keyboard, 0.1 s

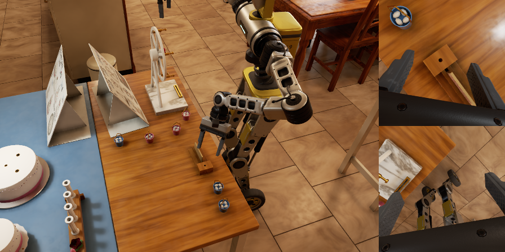R -118 701 1553, 1 100 0, 25 0 97, 110. L 85 943 827, -24 86 -44, -88 0 47, 72. Base. Camera 1069, 1 70 71, 100 -1 0

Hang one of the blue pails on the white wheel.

L> d14 f6 s18
